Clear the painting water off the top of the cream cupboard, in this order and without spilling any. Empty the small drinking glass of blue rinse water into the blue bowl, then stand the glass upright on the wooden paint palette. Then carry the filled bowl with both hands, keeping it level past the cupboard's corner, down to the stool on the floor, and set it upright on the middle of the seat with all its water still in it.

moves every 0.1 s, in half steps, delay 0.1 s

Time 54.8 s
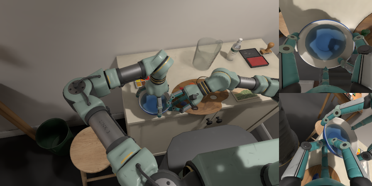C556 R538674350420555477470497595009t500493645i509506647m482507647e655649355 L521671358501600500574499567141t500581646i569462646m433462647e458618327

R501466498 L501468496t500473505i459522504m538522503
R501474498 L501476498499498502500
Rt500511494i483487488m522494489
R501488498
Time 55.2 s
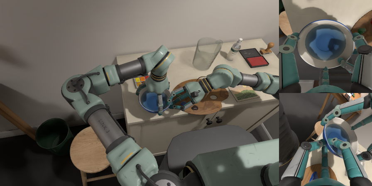C556 R538669350420555477470497595009t500493645i509506647m482507647e654646356 L521667358501600500574499568141t500581646i569462646m433463647e458615327

hold
hold
hold
Re499494502
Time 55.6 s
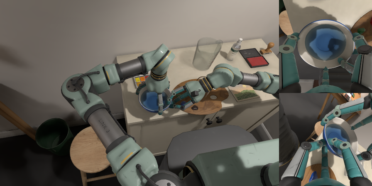C556 R538669350420555477470497595009t500493645i509506647m482507647e654646356 L521666358501600500574500568141t500581646i569462646m433463647e458615327

Re503484505
Rm523495488e503472509
Re503464511
R495496494 L495496494501500503500
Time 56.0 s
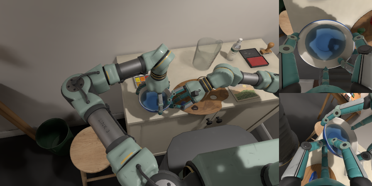C556 R538669350420555477470497595009t500493645i509506647m482507647e655643357 L521666358501600500574500568141t500581646i569462646m433463647e458615327

R488494492 L488496490
R476494484 L476496484t500472505i460523504e480508483
R463492478 L465496479e474506477
R448492471i483486487m523496489 L450494472
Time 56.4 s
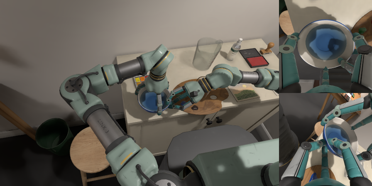C556 R536668349420555477470497595009t500493645i509506647m482507647e652641359 L519666357501600500574500568141t500581646i569462646m433463647e456616325

R436492463502502501500 L437494466
R425490458 L427494460499502502500
R418490453 L418494455
R412492452502504501500 L414494452
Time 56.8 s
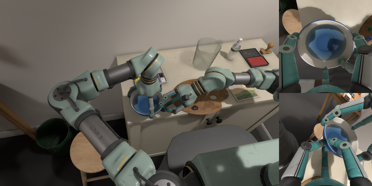C556 R526668344420555477471497596009t500493645i509506647m482507647e641643362 L509666352501600500574500567141t500581646i569462646m433462647e447615316

R412494452 L412496452501502503500
R412496452 L414498452
R412498452501504503500t500510495i483485487m524497489e401508501 L414500452499502502500
R412500452e402504499 L414504454499502502500
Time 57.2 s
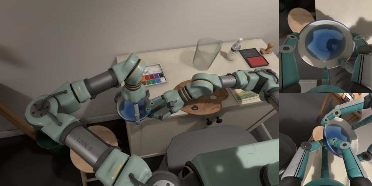C556 R511668337420556478472497596009t500493645i509506647m482507647e625645363 L495666344501600500575499566141t500581646i569462646m433462647e437614302

R414502452501504503500 L414506454499504502500t501471505i460522504m537522503
R414508452501504503500 L416512455
R414510452501504503500 L416514455499504502500
R416516455502506501500 L418520455
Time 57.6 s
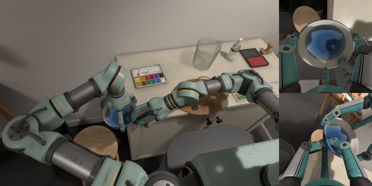C556 R497669329419555480474497596009t500493646i509506647m482507647e609646361 L480667337501600500576499564141t500580646i569462646m433462647e430614286

R416520455 L418524455499504502500
R418526455502506501500 L421532457
R419532456501506503500 L423536459499504502500
R423540459501506503500m525498489 L425544460499504502500
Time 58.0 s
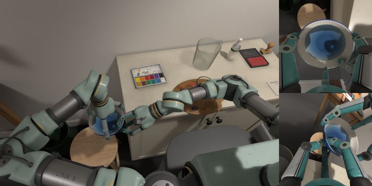C556 R483674322419556482476497597009t500493646i509506647m482507647e595651356 L467672331501600500578499563141t500580646i569462646m433462647e426615272

R427546460501506503500 L428550461499504502500
R430554463501506503500 L434558465501504504500t501472505m536523503
R435560465501506503500 L439564466501504504500
R443566469 L444572470499504502500
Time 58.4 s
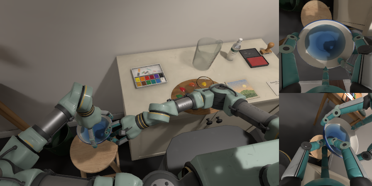C556 R471682316418556484479498598009t500493646i509506647m482507647e584657348 L455680325501600500580499561141t500580646i569462646m433462647e425617261

R448572473501506503500 L452578472499504502500
R457576476 L461582477499504502500
R466578481504506501500 L470584482499504502500
R475570486 L479576487
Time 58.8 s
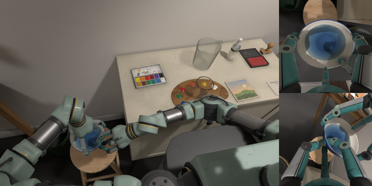C556 R462695312418555486482498598009t500493646i510506647m482507647e578664339 L447693322501600500581499559141t500580646i569462646m433462647e425618256

R484562491 L488568490499502502500
R491550495m525499488 L496554492501502503500t501471505m535523503
R497536497501502503500 L502542494
R501522498 L503528497
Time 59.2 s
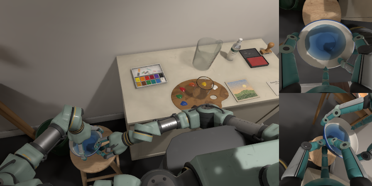C556 R459706311418556487483497598009t500493646i509506647m482507647e576669334 L444703320501600500582499557141t500580646i569462646m433463647e425621257

L505514497
hold
hold
hold
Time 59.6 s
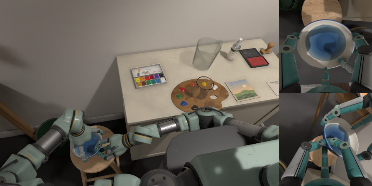C556 R459708311418555488483497599009t500493646i510506647m482507647e577670333 L444706320501600501582499557141t500580646i569462646m433463647e425621257

R502494501 L505500497
R502500501 L505506497t501471505i461522504
R502510501e497518495 L505518497t501471505e500518508
R502526501e497534497 L505532497t501470505e500534508
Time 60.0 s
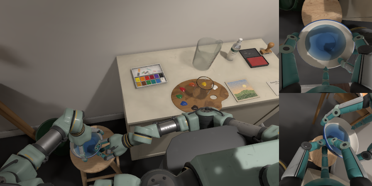C556 R459709311418555488483497599009t500493646i510506647m482507647e577671332 L443707320501600501582499557141t500580646i569462646m433463647e425622257

R502540501e499550497 L507546498t501470505e500550506
R502552501e497556497 L505558497t501470505e500560508
R502556501t500509495i483484486m525500488e497558495 L505564497t501470505m535522503e501562509
R502554501e497556497 L505562497t501470505e501560509
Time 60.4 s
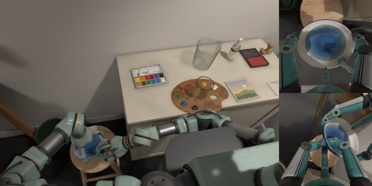C556 R459717311418555488483497599009t500493646i510506647m482507647e577679332 L444714320501600501582499557141t500580646i569462646m433463647e425630258

R502552501e496554499 L507558498t501470505e500560508
R503548499e498554499 L505554497t501470505e500560506
R502546501e497554501 L505552497t501470505e500558506
R502548501e498556499 L505556497t501470505e500560506
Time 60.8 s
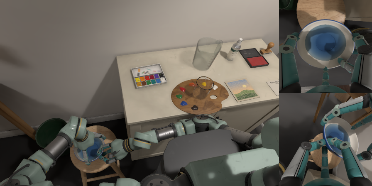C556 R459726311418555488483497599009t500493646i510505647m482507647e577688332 L444724320501600501582499557141t500580646i569462646m433463647e425639258

R502548501e498556499 L505554497t501470505i462523504e500560506
R502548501e498556499 L505554497t501470505e500560506
R502548501e498554499 L505554497t501470505e500560506
R502546501e497552501 L505552497t501470505e500558506
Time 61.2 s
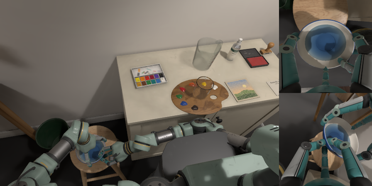C556 R459736311418555488483498599009t500493646i510505647m482507647e577697331 L444733320501600501582499557141t500580646i569462646m433463647e425648258

R502548501e498554499 L505554497t501470505e500560506
R502546501e497554501 L505552497t501470505e500558506
R502548501e498556499 L505556497t502470505e500560506
R502546501e497554501 L505552497t502470505e500560506
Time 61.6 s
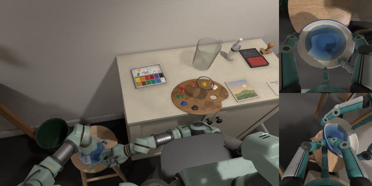C556 R459744311418555488483498599009t500493646i510505647m482507647e577706331 L444742320501600501582499557141t500580646i569462646m433463647e425657258

R502546501e498554499 L504554499t502470505e500560506
R502542501e497552501 L504550499t502469505e500558506
R502534501e497550503 L505542497t502469505i462522504e499554504
R502522501e497538503 L505528497t502469505e499542502
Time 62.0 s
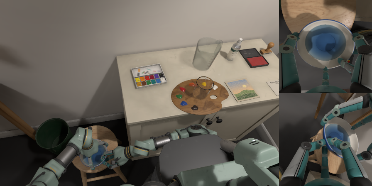C556 R459753311418555488484498599009t500493646i510505647m482507647e577715332 L444751320501600501582499557141t500580646i569462646m433463647e425665258

Lt502469505
Lt502469505
Lt502469505
Lt502469505m534522503
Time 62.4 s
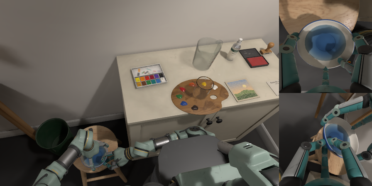C556 R459756311418555488483498599009t500493646i510505647m482507647e577718332 L444753320501600501582499557141t500580646i569462646m433463647e425668257

Lt502469505
Lt502469505
Lt502469505
R500496506 L505502506499502502500t502469505
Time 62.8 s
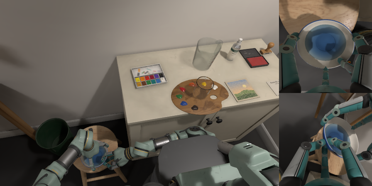C556 R459756311418555488483498599009t500493646i510505647m482507647e577718332 L444753320501600501582499557141t500580646i569462646m433463647e425668257

R500500515502502501500 L504506514t502469505
R499506529502506501500 L504512528499506502500t502469505
R498510541502508501500 L503518543499506502500t502469505
R497514549504510501500t500508496i482484485 L504520554499508502500t502469506m534522504
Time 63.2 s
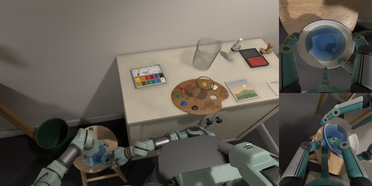C556 R459757313418556489485498599009t500493646i510505647m482507647e577718332 L443755323501600501583499556141t500580646i569462646m433463647e425670261

R498516554504510501500 L505522558499510502500t502469506
R498512547 L505520550t502469505
R499508537501508503500 L505516539499506502500t502468505
R500502525 L505510525499504502500t502468505
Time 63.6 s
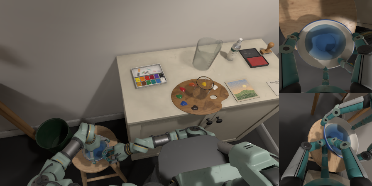C556 R458760321417556493489497599009t500493646i510505647m482507647e576717332 L443758332501600501586499552141t500580646i569462646m433463647e426673269

Lt502469505
R502494507 Lt502469505
Lt502469505
Lt502468505
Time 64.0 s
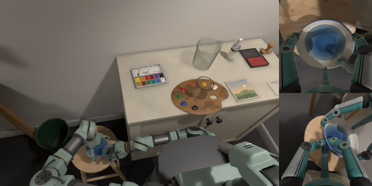C556 R458761323417555494491498600009t500493646i510505647m482507647e577718332 L443759334501600500586499550141t500580646i569462646m433463647e426673271

Lt502468505
Lt502468505
Re492482512 Lt502468505
Re489470522 Lt502468505
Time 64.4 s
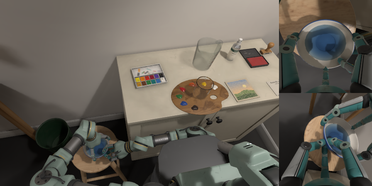C556 R458761323417555494491498600009t500493646i510505647m482507647e577717332 L443759334501600500586499550141t500580646i569462646m433463647e426673271

Re485460527 L504498499t502468505
Re483460526 Lt502468505
R502496501 L504502499t502468505m533522503
R502502501 L505508497t502468505m533522504
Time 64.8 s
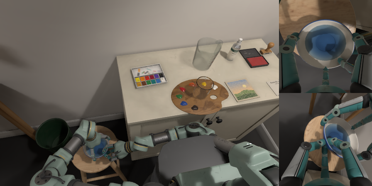C556 R458761323417555494492498600009t500493646i510505647m482507647e575712336 L443759334501600500586499550141t500580646i569462646m433463647e426673271

R502506501 L505512497t502468505
R502508501 L505514497t502468505
R502508501 L505514497t502468505
R502508501 L505514497t502468505
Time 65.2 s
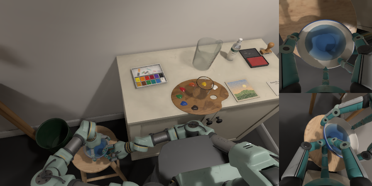C556 R458763323417555494491498600009t500493646i510505647m482507647e575712336 L443761334501600500586499550141t500580646i569461646m433463647e427674271

R502508501 L504516499t502468505
R503494499500500500500 L503496499t502468505
R502494501 Lt502468505
Lt502468505
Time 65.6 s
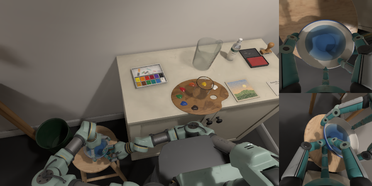C556 R458764323417555494491498600009t500493646i510505647m482507647e574712336 L443762334500600501586499550141t500580646i569461646m433463647e427674271

Lt502468505
R502494501504500501500 Lt502468505
Lt502468505
L504496499t502468505i463523504
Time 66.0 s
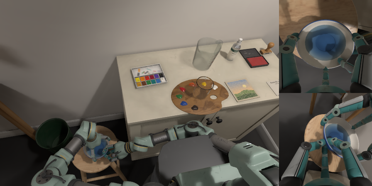C556 R458764323417555493491498600009t500493646i510505647m482507647e574712336 L443762334500600500586499550141t500580646i569461646m433463647e427674271

R502496501 L504498499t502468505m533521504
R502498501 L504500499t502468505
Rm524500489 Lt502468505
Lt502468505
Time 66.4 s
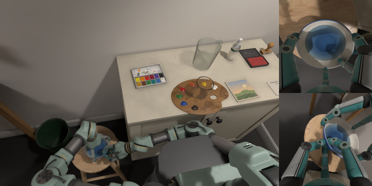C556 R458764323417555494491498600009t500493646i510505647m482507647e574712336 L443762334500600500586499550141t500580646i569461646m433462647e427675271

Lt502468505
Lt502468505
Lt502468505
Lt502468505
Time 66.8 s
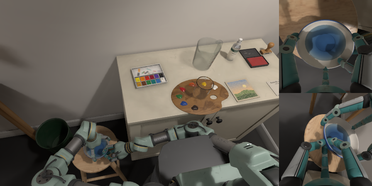C556 R458764323417555494491498600009t500493646i510505647m482507647e574712336 L443762334500600501586499550141t500580646i569461646m433462647e427675271

R500500500t500504498i490492493m511497495 Lt502468505
Rt500499500i499500500m501500500 Lt502468505
Rt500498500i501501500m499501500 Lt502468505
R502500501t500497500i502501500m498502500 Lt502468505
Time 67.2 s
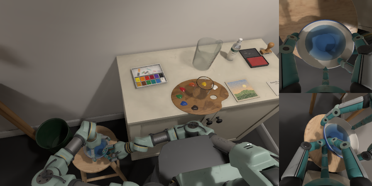C556 R458764323417555494491497600011t500492646i510506647m481507647e574712336 L443762334500600500586499550141t500580647i569461646m433462647e427675271

Rt500496500i503502500m497502500 Lt502468505
Rt500489501i508504500m494505500 Lt502468505
Rt500480500i514508499m488509499 Lt502468505
Rt500481501i514508500 Lt502468505
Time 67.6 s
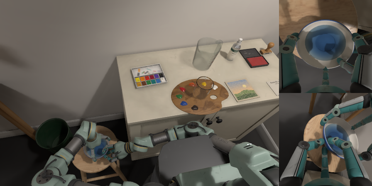C556 R458764324417555494491497600030t500480646i518510647m475512647e574712335 L443762334500600500586499550141t500580646i569461646m433462647e427675271

R503498499m495505499 Lt502468505
Rm501501500 Lt502468505
Lt502468505m532521504
Ri501501500 Lt502468505
